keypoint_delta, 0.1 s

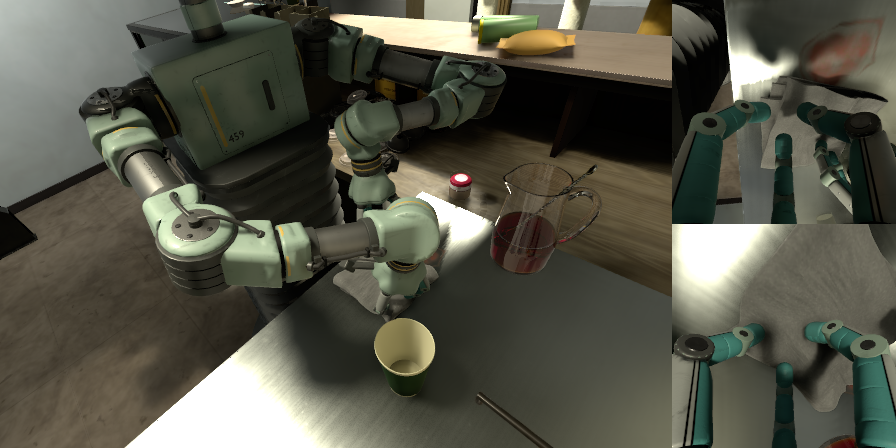R 26 579 406, -11 97 23, 58 -13 80, 43, tips 0 -29 146, 26 15 147, -26 16 146. L 14 535 542, 6 99 -14, 99 -8 -14, 29, tips 0 22 147, 20 -11 146, -20 -12 146. Camera 1519, -10 68 73, 99 15 0

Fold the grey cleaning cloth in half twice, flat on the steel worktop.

R507501484499502500511500501t500499501i499500500m499500500 L507505498502498494511499487t500500500i500500501m500500501
